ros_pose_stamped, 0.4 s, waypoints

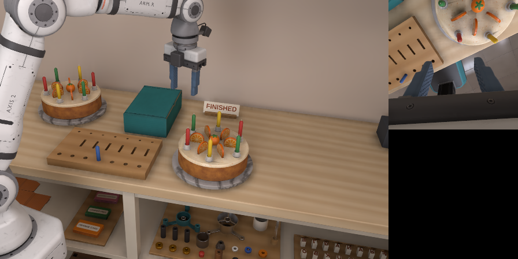R 529 -268 279, 0 0 -100, -20 -98 0, 59. Base. Camera -398 -674 752, 80 32 -52, 39 -92 4
pose: {position: {x: 0.5287, y: -0.2685, z: 0.2790}, orientation: {x: 0.995, y: -0.101, z: 0.000, w: 0.002}}
gripper: {position: 0.0593}
base: {forward: 0.0000, left: 0.0000, turn_left: 0.000}

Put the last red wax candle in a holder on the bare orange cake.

pose: {position: {x: 0.5285, y: -0.2677, z: 0.2792}, orientation: {x: 0.995, y: -0.104, z: -0.001, w: 0.002}}
gripper: {position: 0.1100}
